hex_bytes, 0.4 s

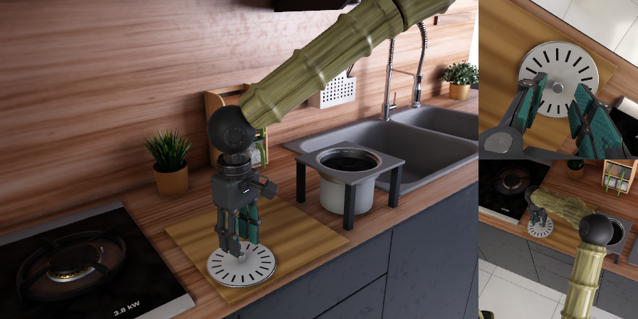R -26 435 620, 0 100 0, -71 0 -71, 42. Camera 507, -2 39 92, 100 6 0

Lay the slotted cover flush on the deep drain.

8067FB9468008008019FE
